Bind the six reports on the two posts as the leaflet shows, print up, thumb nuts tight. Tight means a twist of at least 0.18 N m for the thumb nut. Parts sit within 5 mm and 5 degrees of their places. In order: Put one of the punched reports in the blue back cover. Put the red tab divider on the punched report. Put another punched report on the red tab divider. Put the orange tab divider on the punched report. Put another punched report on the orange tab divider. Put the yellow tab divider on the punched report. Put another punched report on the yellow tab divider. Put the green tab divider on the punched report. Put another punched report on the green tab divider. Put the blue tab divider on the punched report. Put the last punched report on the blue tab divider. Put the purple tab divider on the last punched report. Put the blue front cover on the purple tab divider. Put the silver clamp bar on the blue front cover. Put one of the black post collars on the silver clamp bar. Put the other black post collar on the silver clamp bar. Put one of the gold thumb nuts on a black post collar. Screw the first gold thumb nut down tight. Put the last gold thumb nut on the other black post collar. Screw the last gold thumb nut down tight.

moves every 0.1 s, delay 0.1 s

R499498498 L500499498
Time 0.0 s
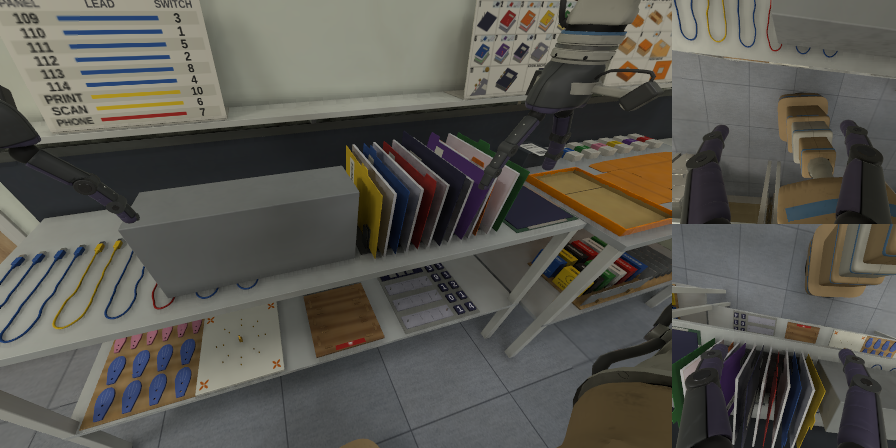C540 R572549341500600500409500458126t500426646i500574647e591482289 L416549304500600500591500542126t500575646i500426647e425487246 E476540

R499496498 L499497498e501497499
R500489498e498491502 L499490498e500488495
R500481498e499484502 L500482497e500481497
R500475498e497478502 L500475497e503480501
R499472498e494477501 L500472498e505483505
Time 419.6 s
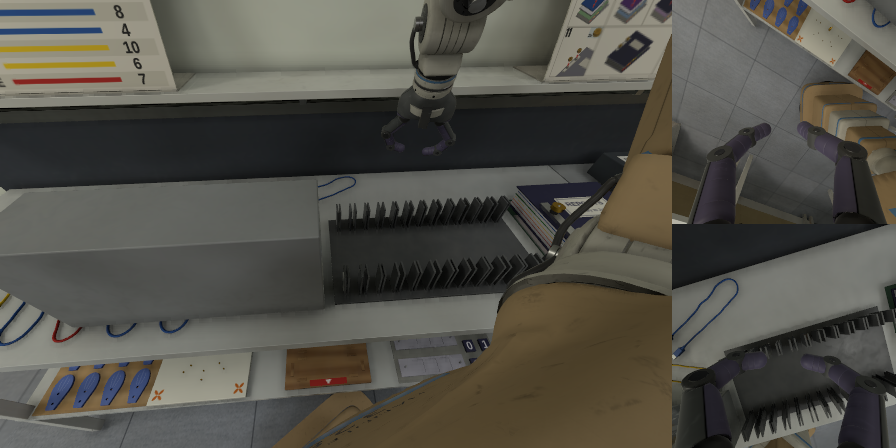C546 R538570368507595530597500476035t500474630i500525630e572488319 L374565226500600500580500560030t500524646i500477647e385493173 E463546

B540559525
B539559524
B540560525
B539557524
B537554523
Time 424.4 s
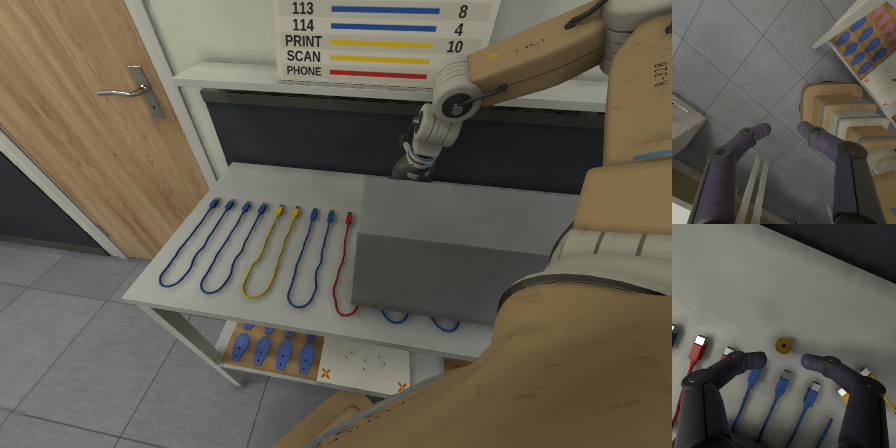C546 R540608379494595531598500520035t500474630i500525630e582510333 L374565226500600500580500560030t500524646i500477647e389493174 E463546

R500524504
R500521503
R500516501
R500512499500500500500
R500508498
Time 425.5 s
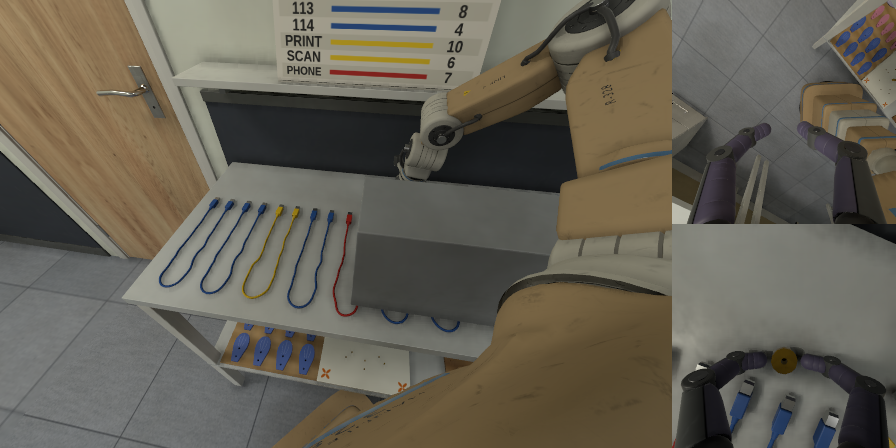C546 R540622381494595530598500519034t500474630i500525630e577517338 L374565226500600500580500560030t500524646i500477647e389493174 E463546

hold
Rt500502500i500495500
hold
Rt500502500i500498500
Rt500500499i500497499
R501499499t500502498i500494497
Rt500504497i500490495
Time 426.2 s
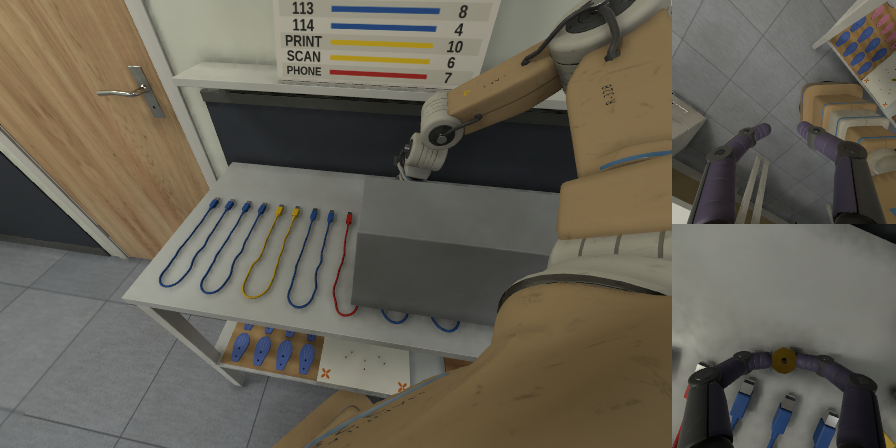C546 R540622381494595530598500519022t500480630i500518630e577517338 L374565226500600500580500560030t500524646i500477647e389493174 E463546

Ri500492496
Rt500506497i500491496
hold
Rt500506498
hold
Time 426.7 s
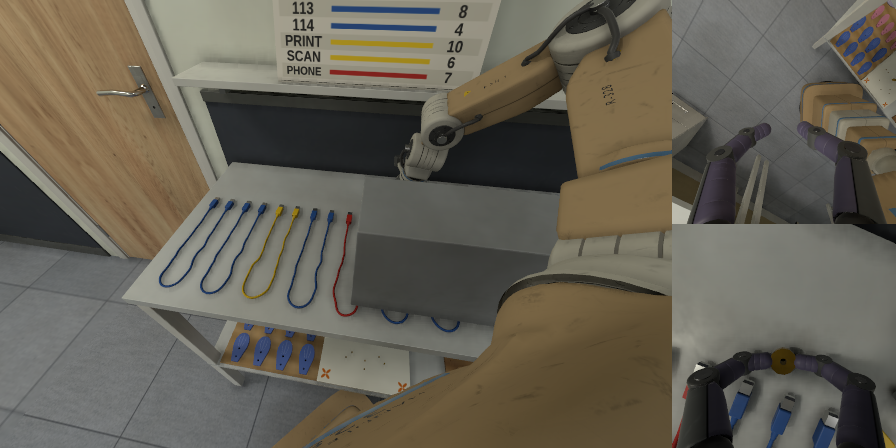C546 R540623381494595530598500519020t500481629i500517629e577517338 L374565226500600500580500560030t500524646i500477647e389493174 E463546

hold
R500492498
R500486498
R501479497
R502473495e510490492
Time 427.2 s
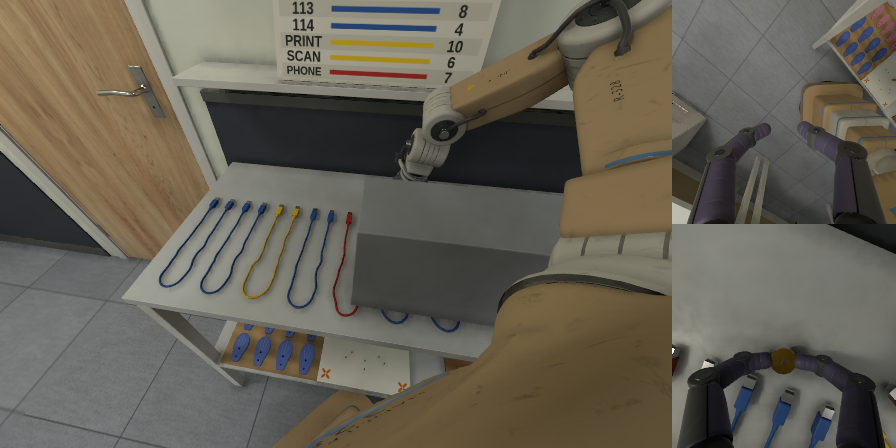C546 R540617380494595530598500519020t500481629i500517630e579514336 L374565226500600500580500560030t500524646i500477647e389493174 E463546

R501474495e509490492
R501481496500500500500
R501489498
R500495499
hold
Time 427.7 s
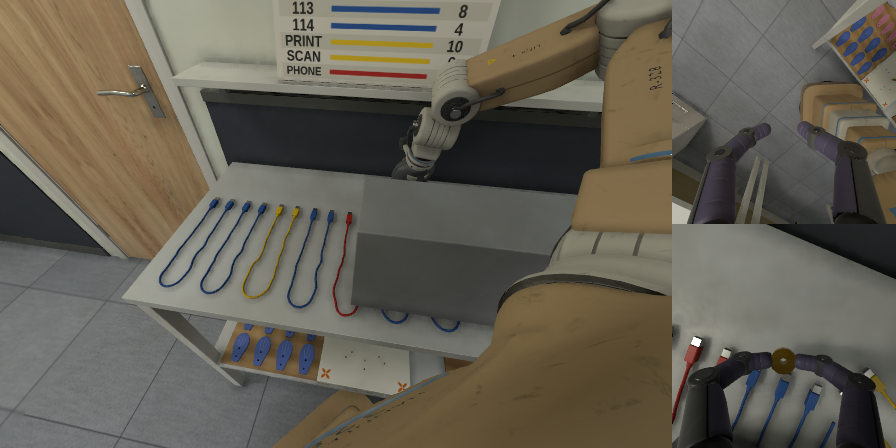C546 R541609379494595530598500519020t500481629i500517630e583510333 L374565226500600500580500560030t500524646i500477647e389493174 E463546

hold
R504486483500492497500
R508473469500485495500
R514466471501486494500
R520463478501489494500
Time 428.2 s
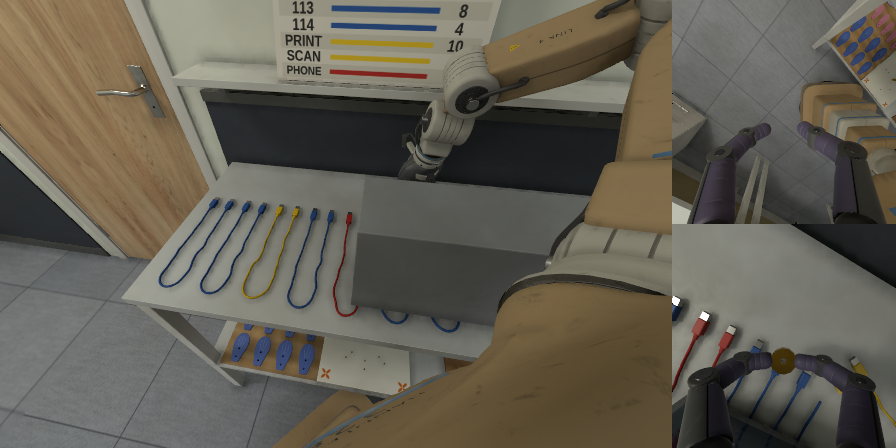C546 R543602371494595530594496532020t500481629i500517630e587507329 L374565226500600500580500560030t500524646i500477647e389493174 E463546

R525462487502495495500
R528462494503499496500
R530462498503502497500
R531462500503505499500
R532462500504509501500e516490471
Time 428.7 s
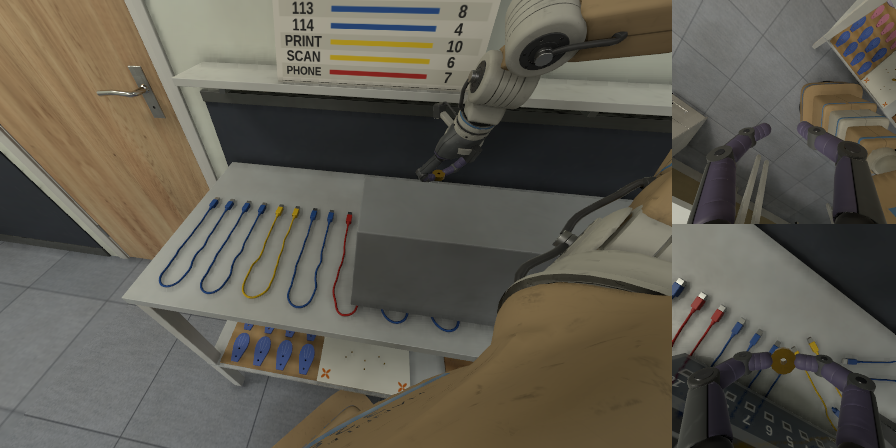C546 R558580367499593536593488536020t500481629i500517630e602501312 L374565226500600500580500560030t500524646i500477647e389493174 E463546

R533463500504511503500e514487467
R534463500504512505500e513491468
R531466500503512505500
R519479499502508503500
R507491500
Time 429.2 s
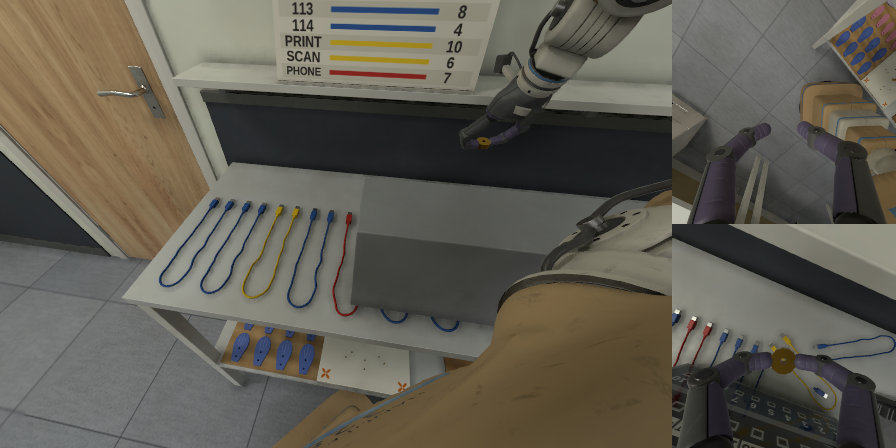C546 R574564368499591542598494517020t500481629i500517630e609498298 L374565226500600500580500560030t500524646i500477647e389493174 E463546

R501498500
hold
hold
B498498499
B495495498
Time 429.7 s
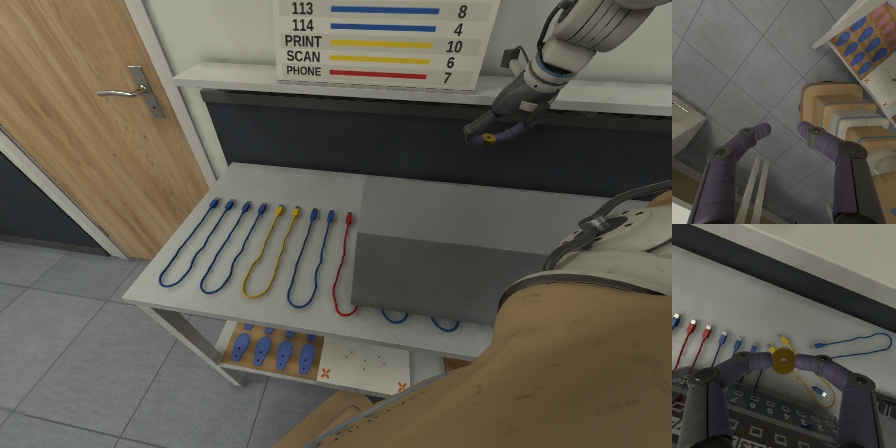C546 R574564368499591542598493516020t500481629i500517630e609498297 L374565226500600500580500560030t500524646i500477647e389493174 E463546

B491491497
B487487495
B483483493
B479480492
B476476490
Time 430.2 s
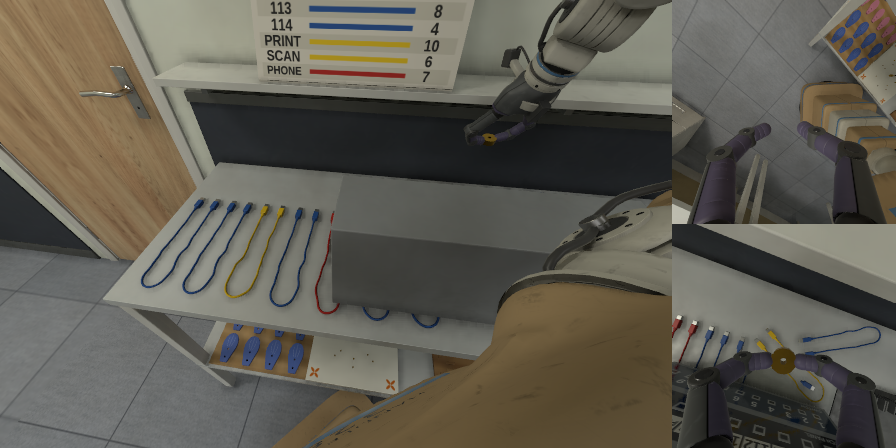C546 R574564368499591542598493516020t500481629i500517630e609498297 L374565226500600500580500560030t500524646i500477647e389493174 E463546

B473473489
B469470488
B466467487
B464465485
R501499499 B461462484
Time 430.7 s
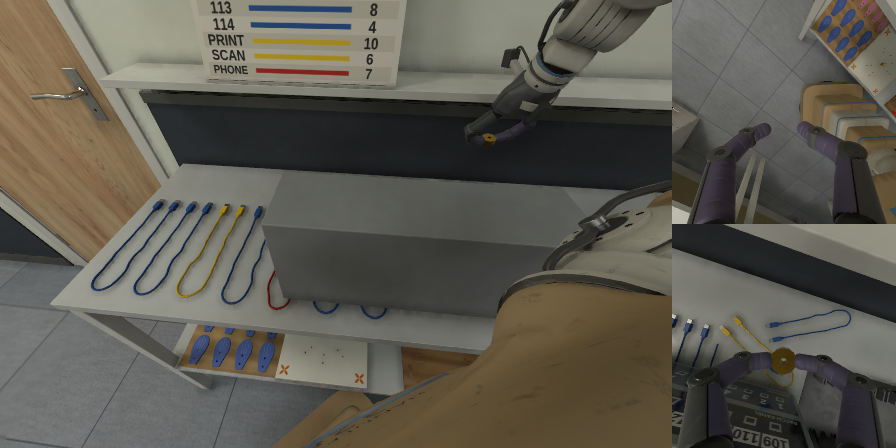C546 R574564368499591542598493516020t500481629i500517630e609498297 L374565226500600500580500560030t500524646i500477647e389493174 E463546

B459460484
B457459483
B455457482
B455456482
B455456482
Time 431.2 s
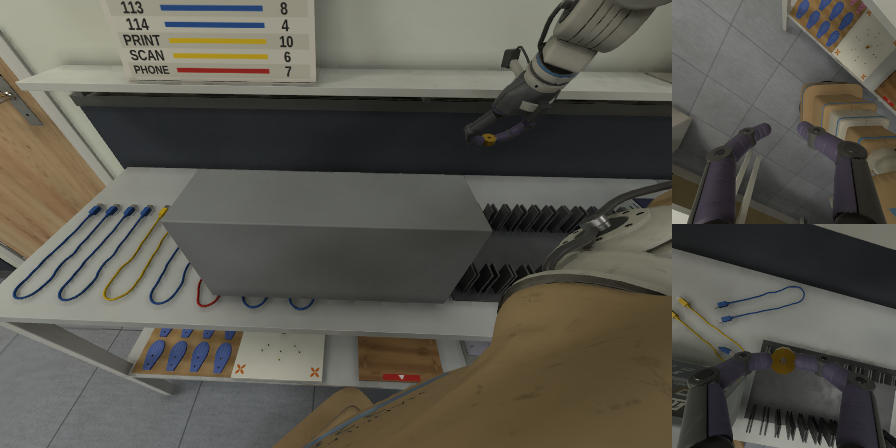C546 R574564368499591542598494516020t500481629i500517630e609498297 L374565226500600500580500560030t500524646i500477647e389493174 E463546

B453454482
B454455482
B453455482
B455456482
B455456482
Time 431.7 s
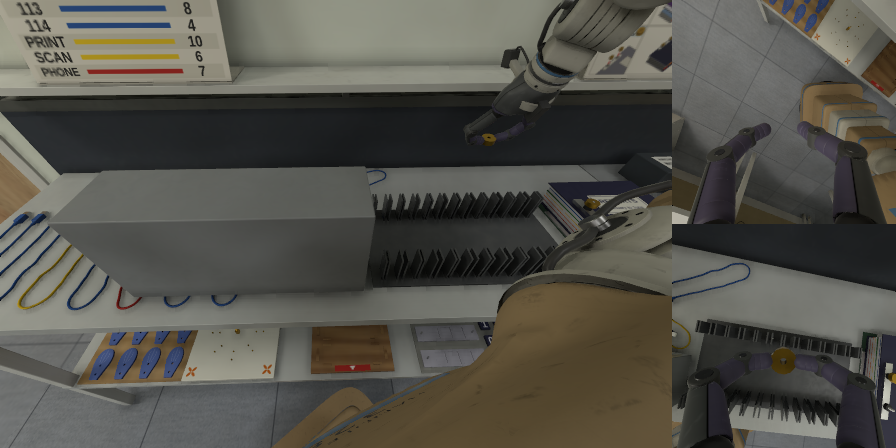C546 R574564368499591542598493516020t500481629i500517630e609498297 L374565226500600500580500560030t500524646i500477647e389493174 E463546

B457459483
B459461484
B462463485
B464465486
B465466486
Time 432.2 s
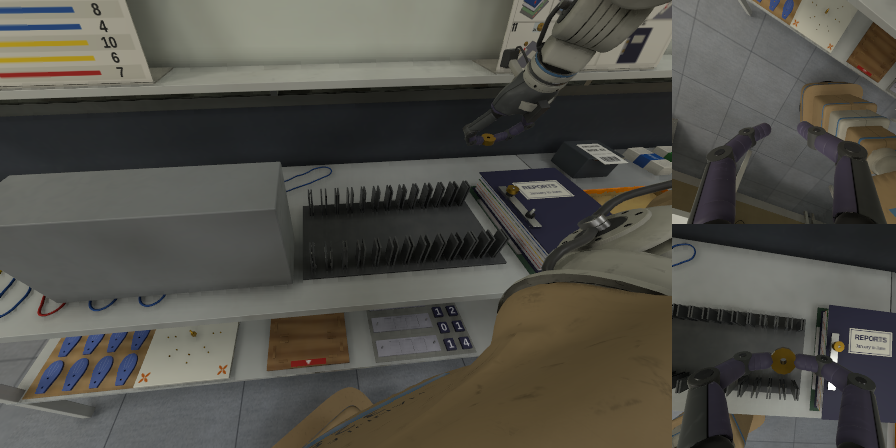C546 R574564368499591542598493516020t500481629i500517630e609497297 L374565226500600500580500560030t500524646i500477647e389493174 E463546

B469470488
B473473489
B476476490
B478479491
B482483493
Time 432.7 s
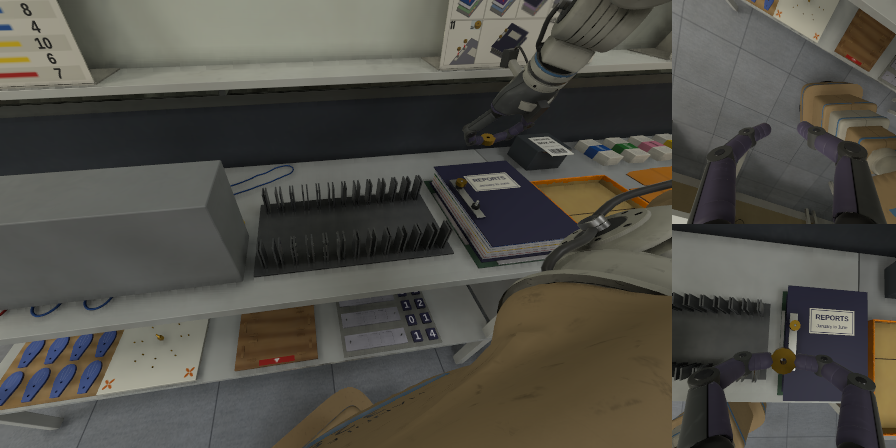C546 R574564368499591542598493516020t500481629i500517630e608497297 L374565226500600500580500560030t500524646i500477647e389493174 E463546

B487486495
B491490496
B494494498
hold
hold
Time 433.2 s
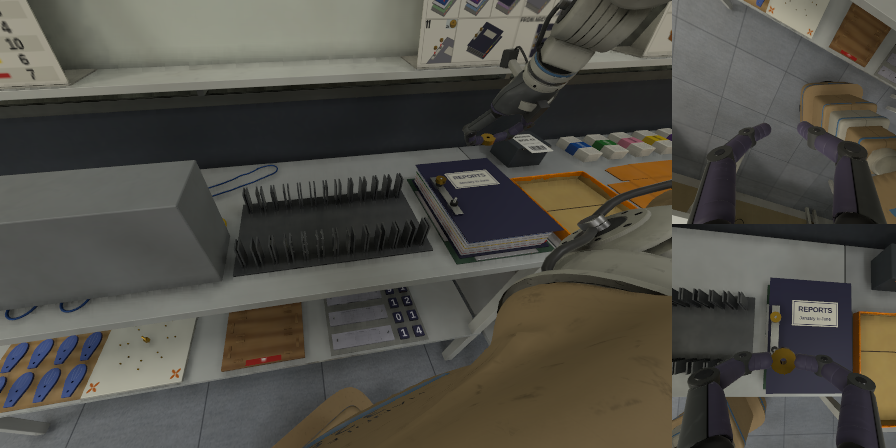C546 R574564368499591542598493516020t500481629i500517630e608497298 L374565226500600500580500560030t500524646i500477647e388493174 E463546

hold
hold
R501501498
R500512497499500501500
R498524496497500501500
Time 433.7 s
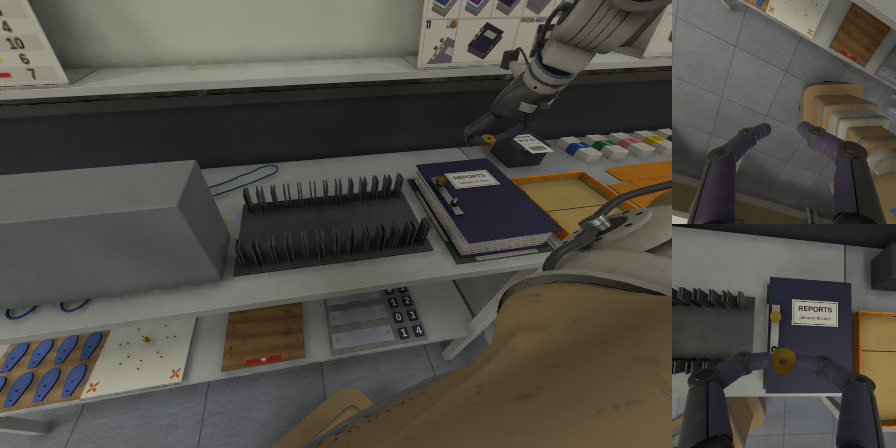C546 R574566368499591541598494516020t500481629i500517630e610499298 L374565226500600500580500560030t500524646i500477647e389493174 E463546

R498530495496500501500
R498531494497500502500
R499530494497500502500
R499530494497500501500
R498530495497500501500
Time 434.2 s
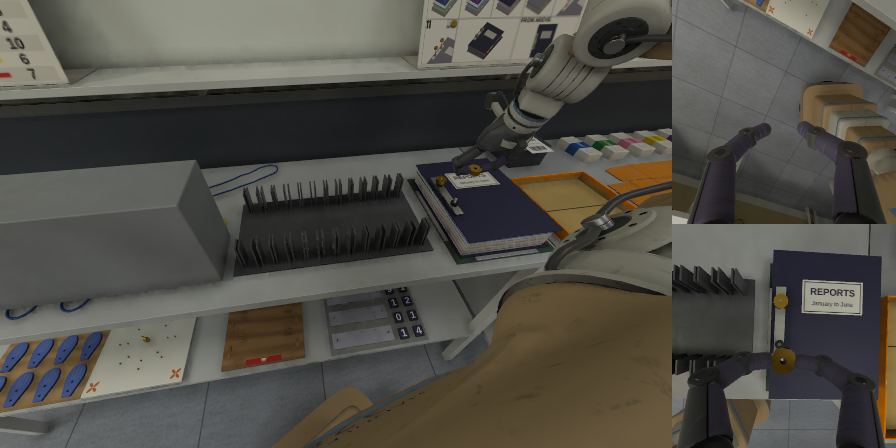C546 R573584365496594535599498517020t500481629i500517630e612507303 L374565226500600500580500560030t500524646i500477647e389493174 E463546

R498529495497500501500
R499521496497500501500
R500513496
R500507497
R499504498
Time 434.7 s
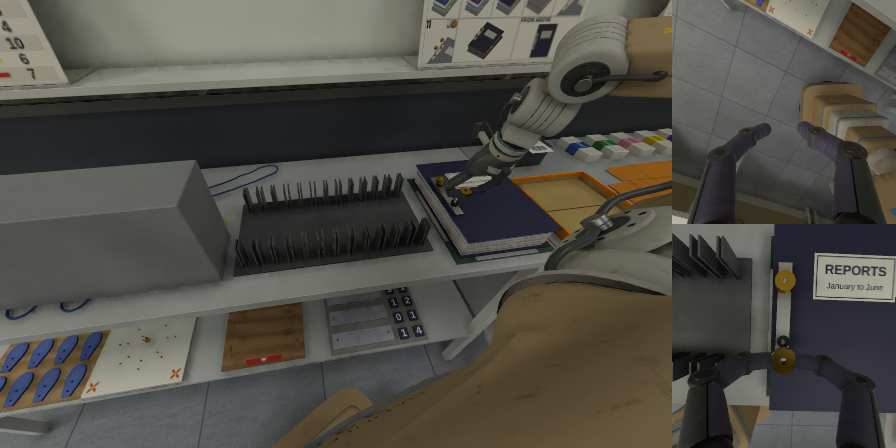C546 R572595364495595531599499517020t500481629i500517630e613512307 L374565226500600500580500560030t500524646i500477647e389493174 E463546

hold
hold
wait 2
R501499498499500500500
hold
R501498498
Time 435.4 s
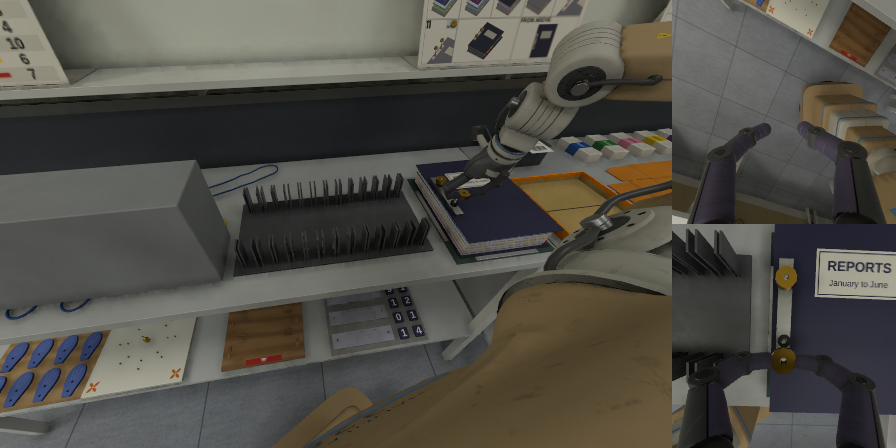C546 R572596363495595530599500516020t500481629i500517630e613513307 L374565226500600500580500560030t500524646i500477647e389493174 E463546

hold
hold
R500499499
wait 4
R500500504
R499501508501500501500
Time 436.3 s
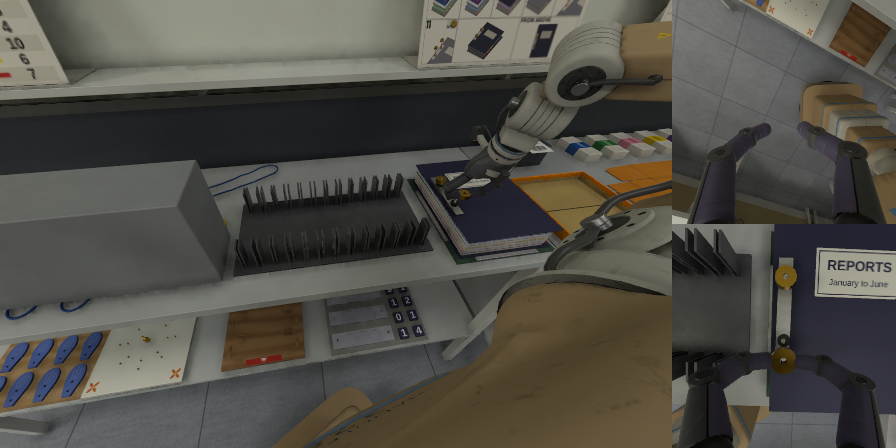C546 R572596363495595530599500517020t500481629i500517630e613513307 L374565226500600500580500560030t500524646i500477647e389493174 E463546

R498502509
R499503508
R499503504
R500501501
R500500499
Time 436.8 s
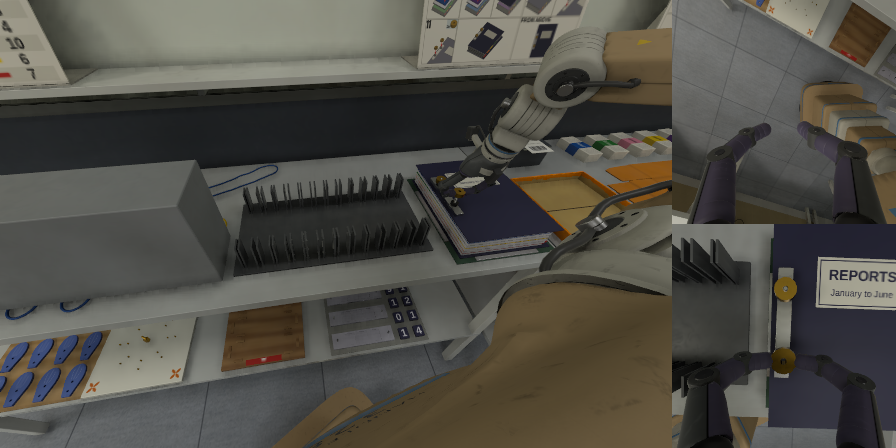C546 R571598368495595530599500517020t500481629i500517630e612515311 L374565226500600500580500560030t500524646i500477647e389493174 E463546

hold
hold
hold
R500499498
R500500498500500499500
R501501499
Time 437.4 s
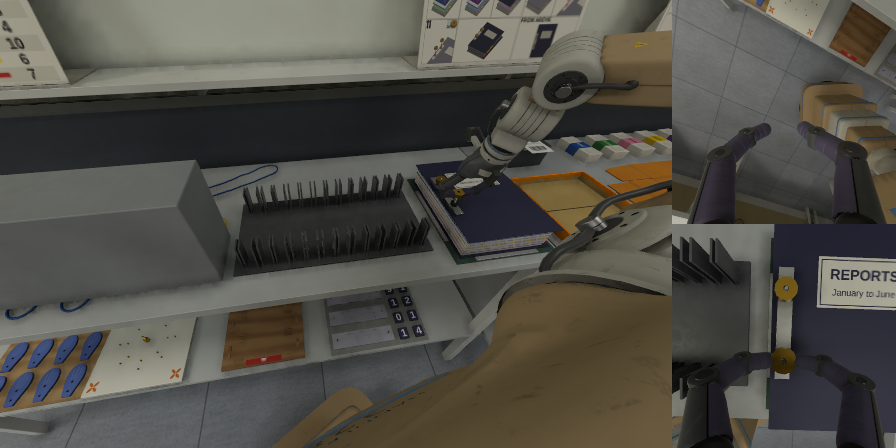C546 R571598368495595531599500517020t500481629i500517630e612516311 L374565226500600500580500560030t500524646i500477647e389493174 E463546

R501502499
R500502499
R500502499
R500501499
hold
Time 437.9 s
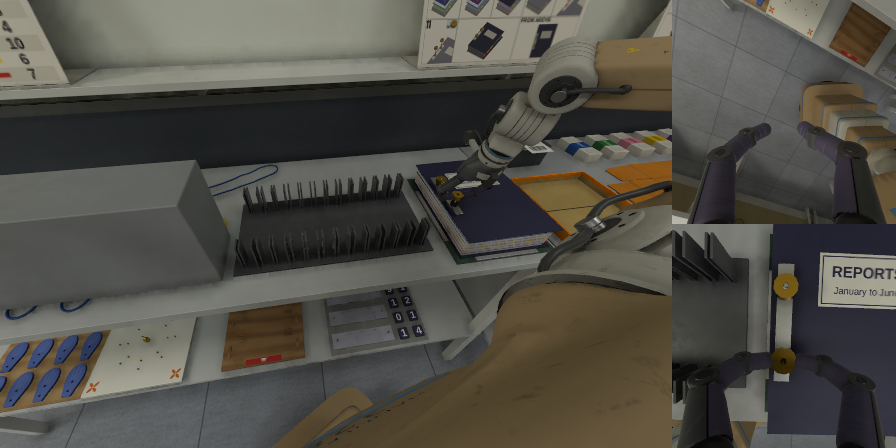C546 R571600368495595530599500517020t500481629i500517630e612517312 L374565226500600500580500560030t500524646i500477647e389493174 E463546

hold
R501500498
R501502498
R501503499
R500502499499500500500
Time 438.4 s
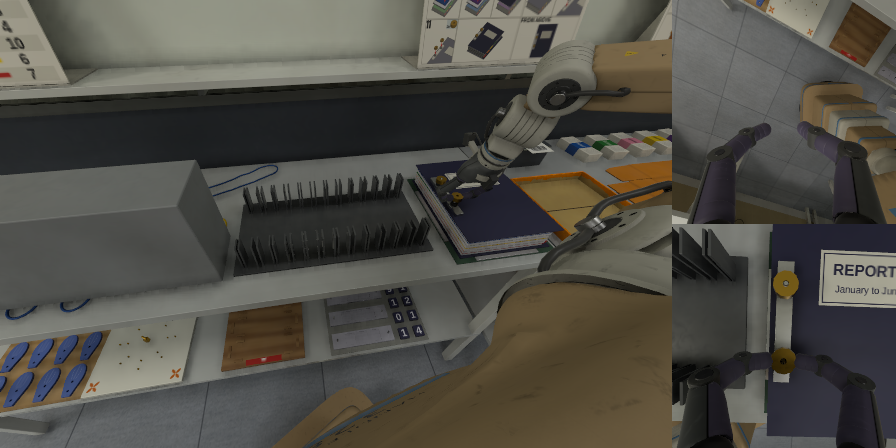C546 R571601368495595530599500517020t500481629i500517630e612517312 L374565226500600500580500560030t500524646i500477647e389493174 E463546

R500500499
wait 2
Rt500503499i500495498
R501499499500499500500t500499500i500499500
R501499499498495499500t500498500i500502500
R500499499495490498500t500496500i500504500
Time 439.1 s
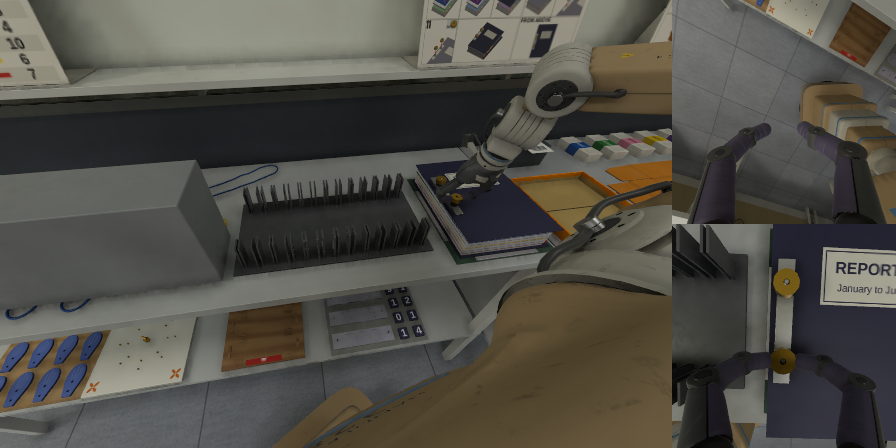C546 R572602368495596528598499520023t500479630i500518630e612518313 L374565226500600500580500560030t500524646i500477647e389493174 E463546

R500499499493486497500t500496501i500504500
R500499499492485497500t500498500i500503500e491498511
R500499499492486496500t500499500i500502500e487491512
R500498499493486496500i500502501
R500498499493485496500
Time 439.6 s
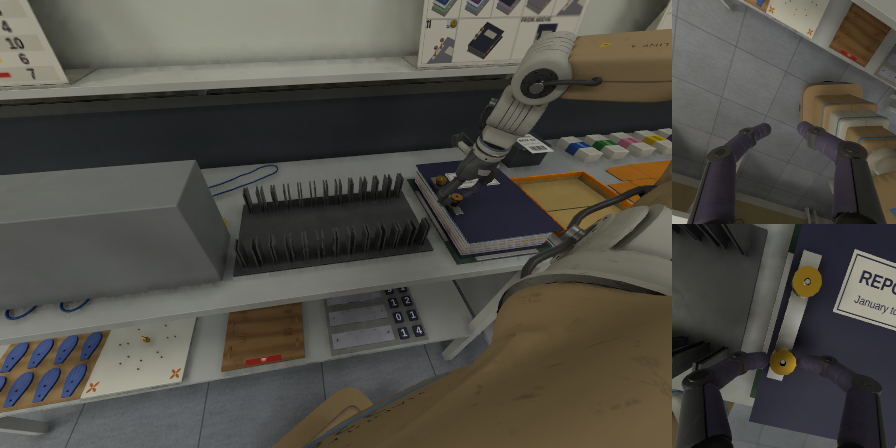C546 R571602367496599513589498545030t500476630i500522630e606516318 L374565226500600500580500560030t500524646i500477647e389493174 E463546

R500499499493485497500
R500499499492485497500i500501500
R500499499493487497500
R500499499496492498500
R500498499
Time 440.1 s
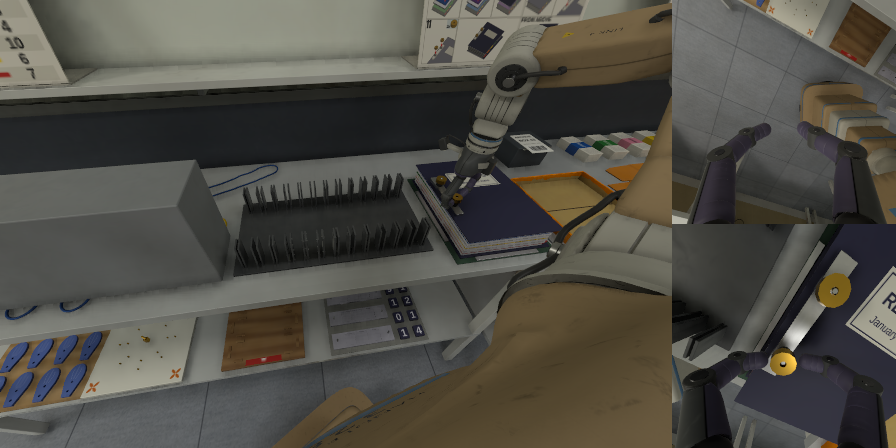C546 R572603367500600500576500565032t500475630i500524631e598511324 L374565226500600500580500560030t500524646i500477647e389493174 E463546

hold
hold
Rt500505500i500495500
R500499499500505500500
R500499499500525500500t500504500i500495500
R500498499500545500500t500498500i500495500
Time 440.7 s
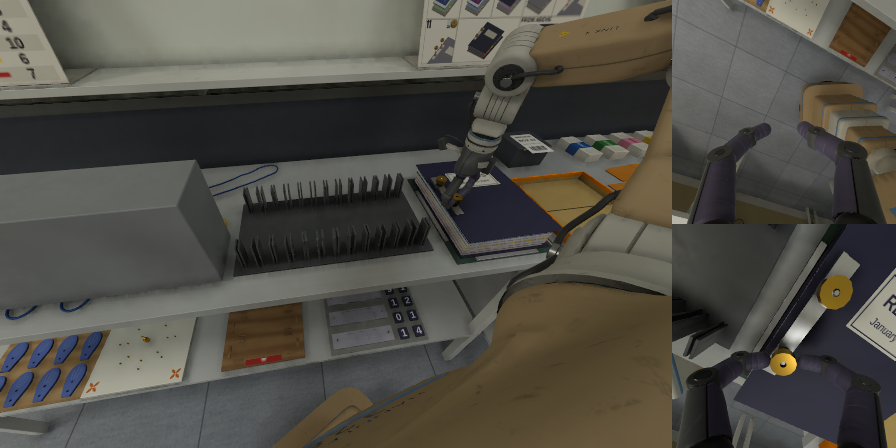C546 R571602367500600500580500559025t500479630i500520631e598511324 L374565226500600500580500560030t500524646i500477647e389493174 E463546

R501498498500554501500t500499500i500497499
R501499498500554501500t500503498i500492496e501502500
R500499498500555500500t500507496i500488493
R499498498500555499500t500508496i500487493e497498502
R499498499500555500500t500509497i500486494
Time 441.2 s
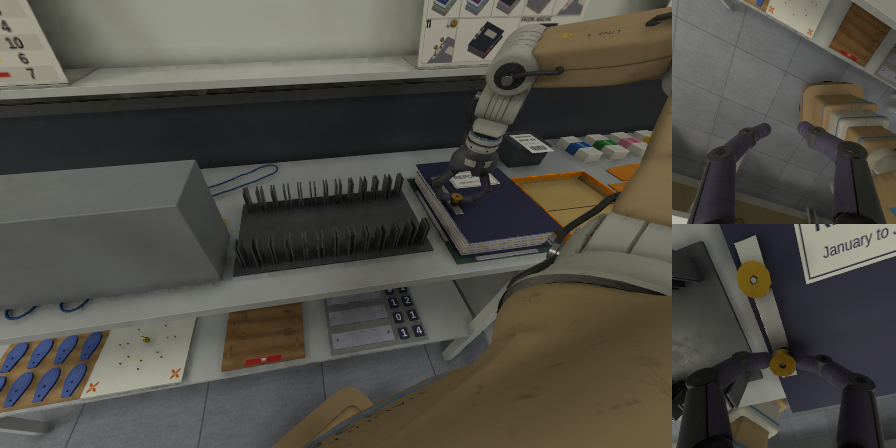C546 R572603367500600500593500464021t500480629i500517630e599513324 L374565226500600500580500560030t500524646i500477647e389493174 E463546

R499498499500555500500t500508497i500486494e498498501
R499498499500555500500
R499498499500556500500i500485493e498499501
R499498499500556501500e498497500
R499498499500555501500
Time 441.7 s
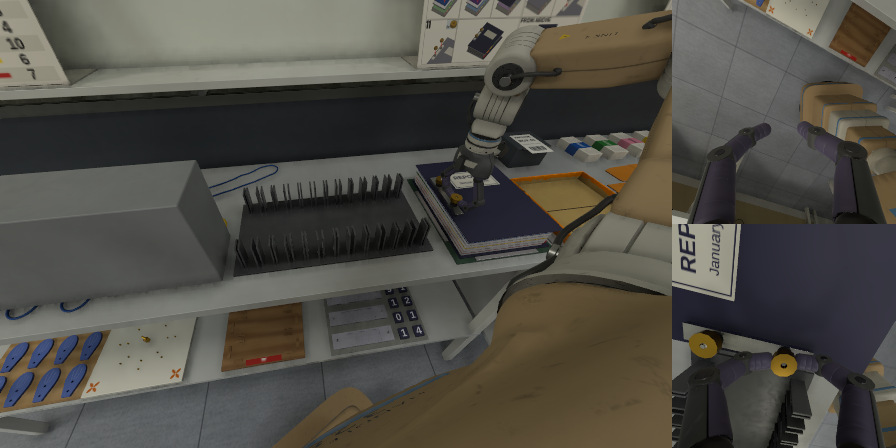C546 R572603367500600500516500401020t500481629i500517630e599513324 L374565226500600500580500560030t500524646i500477647e389493174 E463546

R499498500500555500500e498498501
R500498500500555500500
R500498500500556500500e497498501
R500498500500556500500
R500498500500555500500e498499501
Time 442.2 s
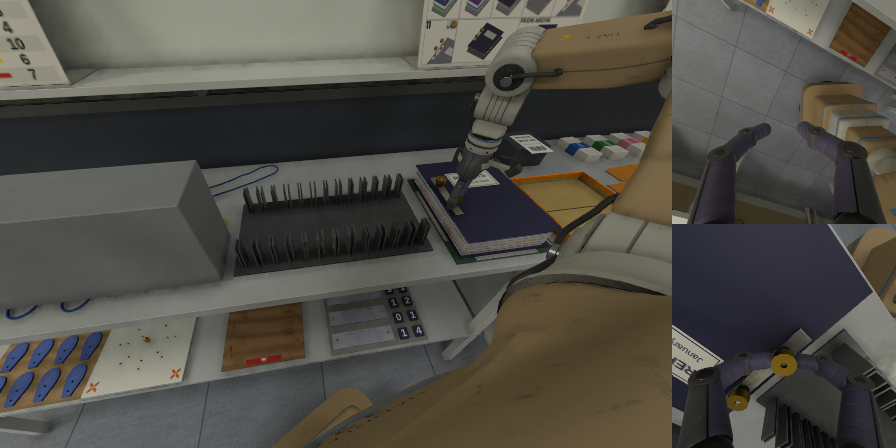C546 R571603367500600500423500436020t500481629i500517630e599514324 L374565226500600500580500560030t500524646i500477647e389493174 E463546

R500498501500555500500e497496501
R500498500500554500500
R501498500500555501500e499500501
R501498500500556501500
R501498500500556500500e499500501
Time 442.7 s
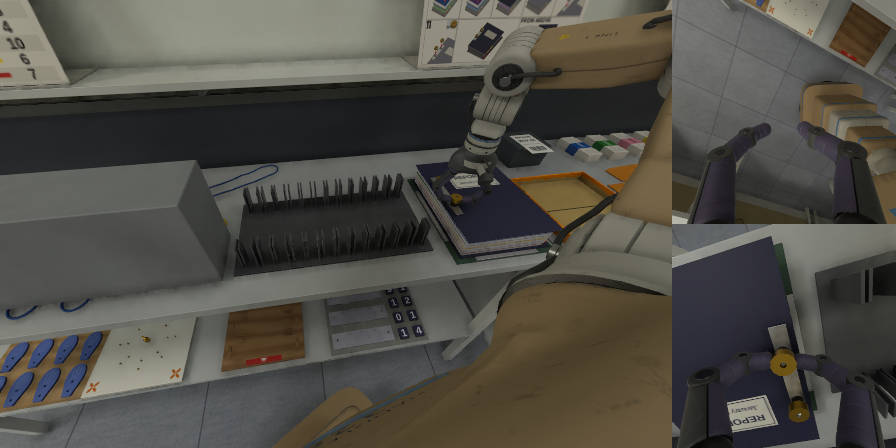C546 R571603367500600500406500533020t500481629i500517630e599514324 L374565226500600500580500560030t500524646i500477647e389493174 E463546

R501499500500556500500e497497501
R501499500500556500500
R501498500500555500500e498499501
R502498499500555501500
R501498499500554501500
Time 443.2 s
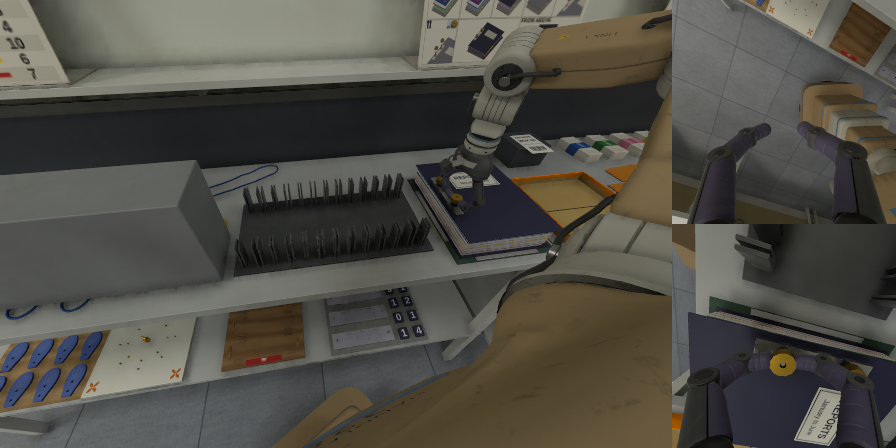C546 R571603367500600500482500598020t500481629i500517630e599514324 L374565226500600500580500560030t500524646i500477647e389493174 E463546

R501499499500551500500
R501499498500533500500
R501498498500512500500
hold
hold
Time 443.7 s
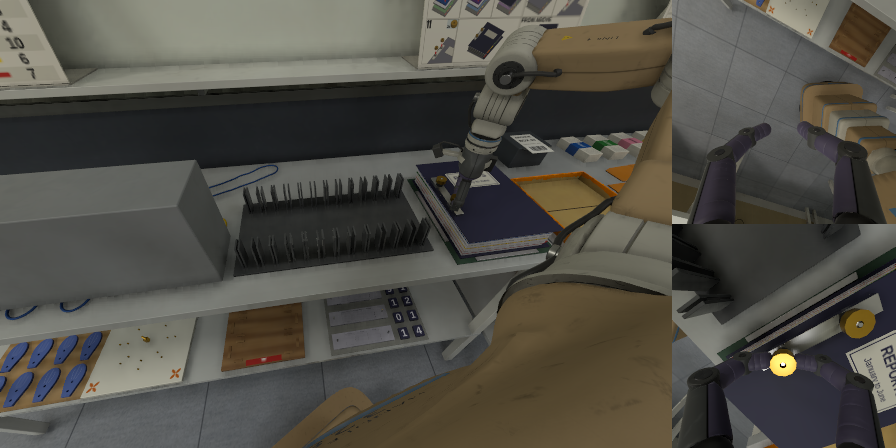C546 R571603367500600500540500592020t500481629i500517630e600516324 L374565226500600500580500560030t500524646i500477647e389493174 E463546

R501498498500499500500t500504498i500493496
R501498498500494500500t500499500i500499500
R501499498500475500500t500498500i500502500e496493500
R501499498501455500500t500496500i500504500
R500498499501446500500t500494501i500506500
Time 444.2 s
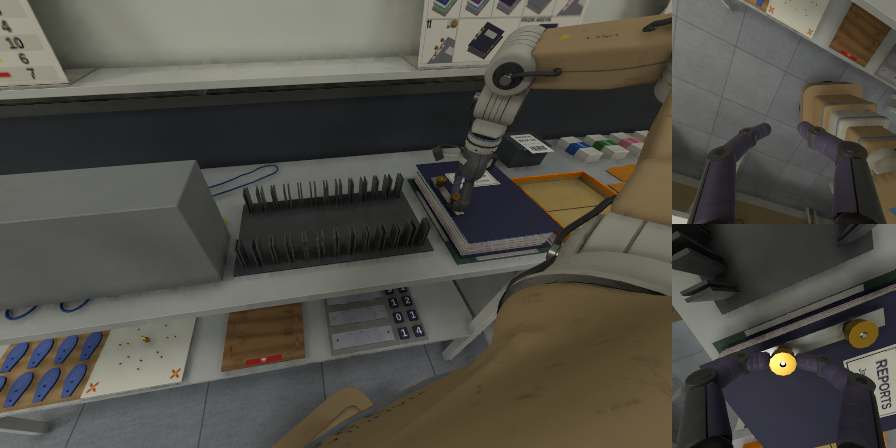C546 R572603367500600500506500600025t500478630i500519631e599514324 L374565226500600500580500560030t500524646i500477647e389493174 E463546

R499498499500445500500i500506500
R500498499500445500500t500499500
R500498499501445500500i500501500
R500498499501444500500t500502500
R500499498500444499500
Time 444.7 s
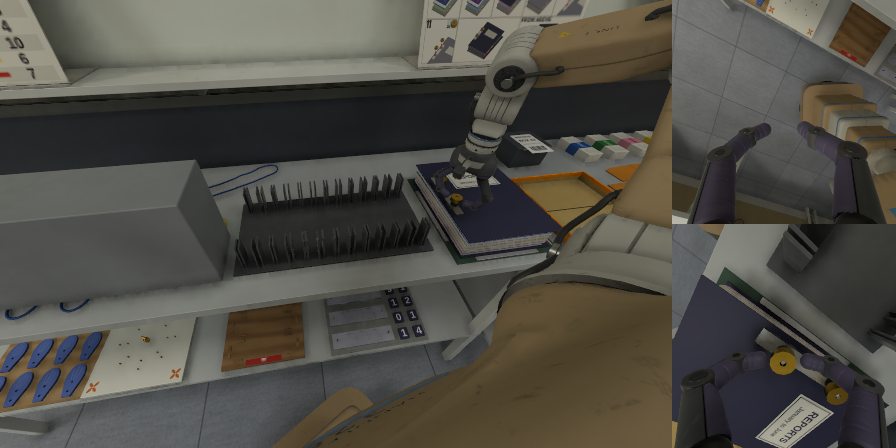C546 R571603367499600500417499555033t500475630i500524631e597509323 L374565226500600500580500560030t500524646i500477647e389493174 E463546

R501499498500445499500
R500498499500445500500e490488500
R500498499500446500500
R500498499501445500500
R500498499501446500500
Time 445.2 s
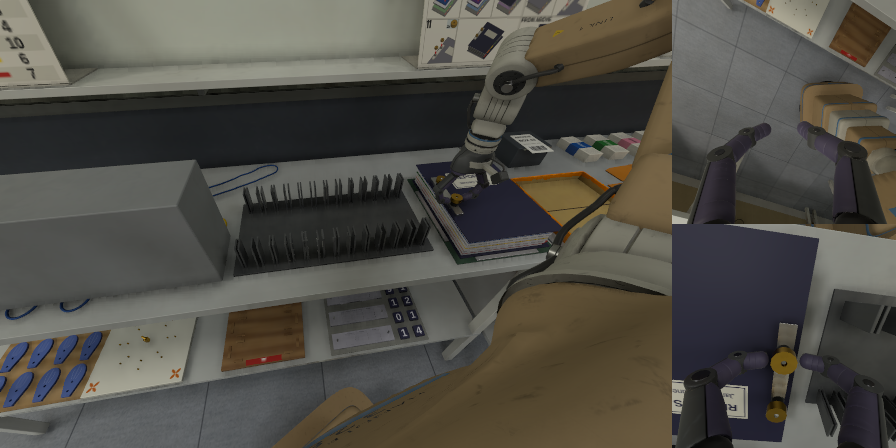C546 R571603367500600500410500457032t500476630i500524631e592504323 L374565226500600500580500560030t500524646i500477647e389493174 E463546

R501498499500445500500
R500499498500445500500
R500499499501445500500
R501498499501445500500
R500498499500445499500e485490501
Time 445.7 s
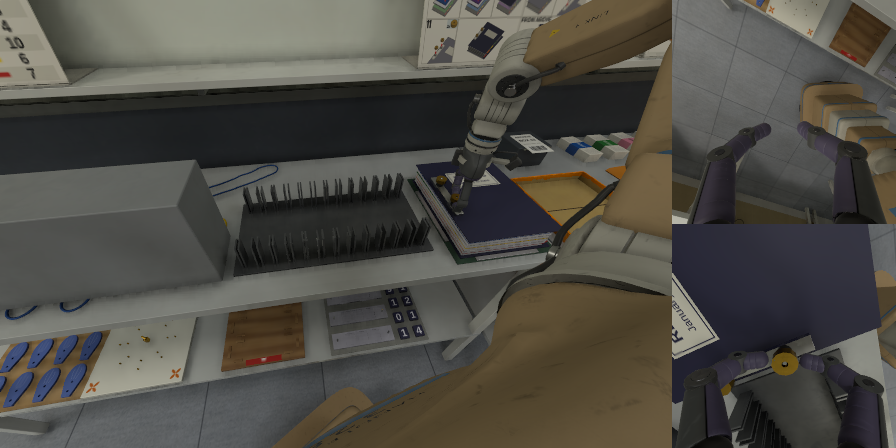C546 R572603367500600500492500400032t500476630i500524631e588499323 L374565226500600500580500560030t500524646i500477647e389493174 E463546

R500498498500445499500
R500498498501445500500
R501498499501446501500e497498501
R501499499500444500500e501502502
R500499499500445500500e500502502
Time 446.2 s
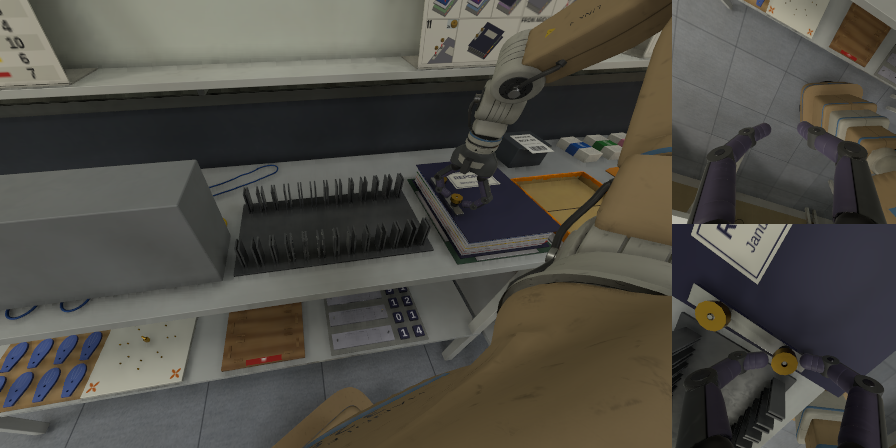C546 R572603367500600500581500442032t500476630i500524631e584496323 L374565226500600500580500560030t500524646i500477647e389493174 E463546

R500499499501445500500e499501501
R500498499501446500500e500501501
R500498499500445500500e498501502
R500499499500444500500
R501499499501448499500
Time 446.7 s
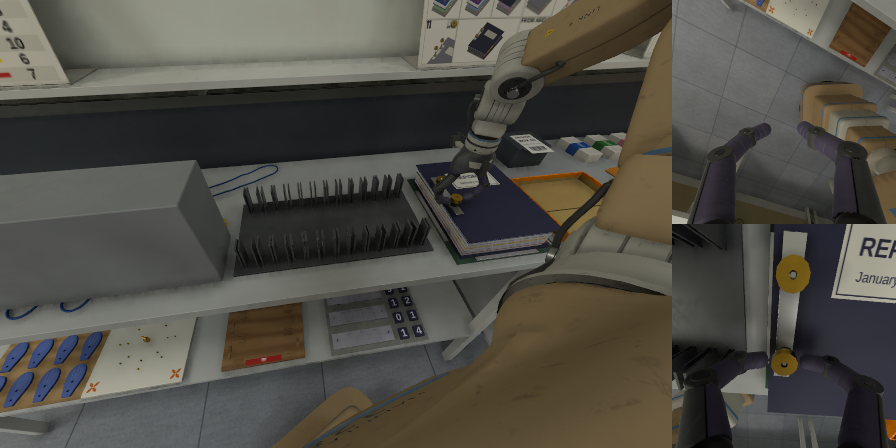C546 R571603367500600500591500542032t500476630i500524631e583496323 L374565226500600500580500560030t500524646i500477647e389493174 E463546

R500498499501469500500
R500498499500489500500
hold
hold
R500499498500501500500t500504500i500495500
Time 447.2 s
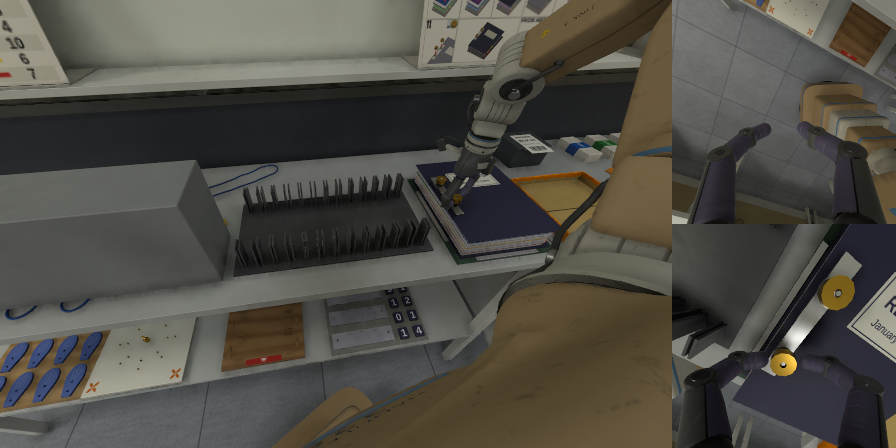C546 R571603367500600500576500565032t500476630i500524631e581494323 L374565226500600500580500560030t500524646i500477647e389493174 E463546

R500499498500506500500
R500498499500526501500t500504500i500495500
R501498499500546501500t500503500i500495500
R501499499500555500500i500499500
R500499499500557500500t500499499i500497499
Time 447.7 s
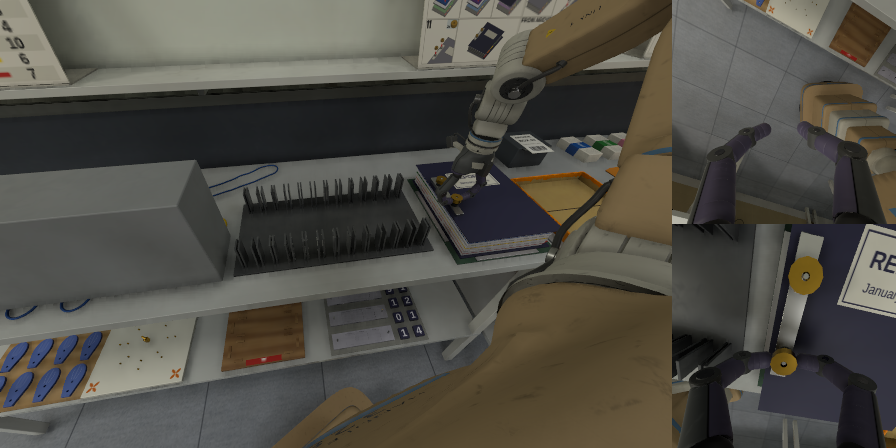C546 R572603367499600500597501524023t500480631i500519631e584496323 L374565226500600500580500560030t500524646i500477647e389493174 E463546

R500499499500558500500t500503497i500492496
R500499499500557500500t500506496i500487493
R500498499500556500500t500507496i500486493
R500498500500556500500t500509496i500486493
R499498500500557500500
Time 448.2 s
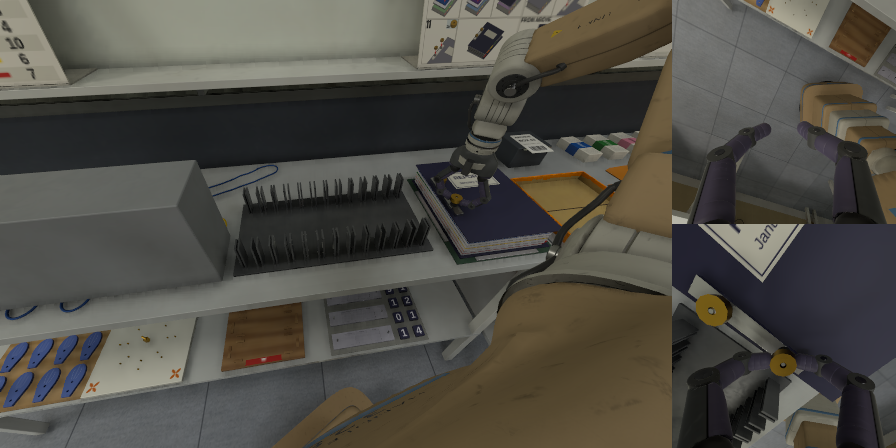C546 R572603367500600500558500419020t500481629i500517630e591502323 L374565226500600500580500560030t500524646i500477647e389493174 E463546

R499498500500556500500
R500498500500556501500i500485493
R500498499500558501500
R500498500500558500500
R500498500500557500500
